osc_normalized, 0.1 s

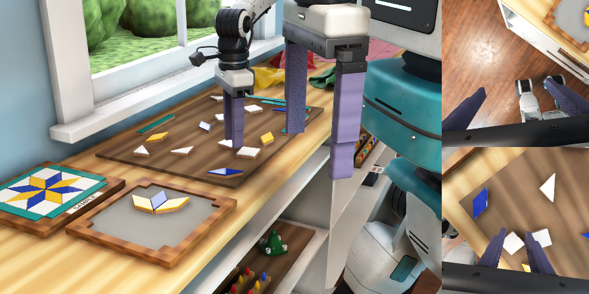R 313 -333 57, 0 0 -100, 9 -100 0, 41. L 340 180 252, 0 0 -100, 0 -100 0, 128. Base. Camera 571 701 485, -20 -90 -39, -97 22 -2

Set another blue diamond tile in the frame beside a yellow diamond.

[-0.099, -0.118, 0.001, -0.004, 0.000, 0.005, 0.36, 0.000, 0.000, 0.000, 0.000, 0.000, 0.000, -1.00, 0.000, 0.000, 0.000]
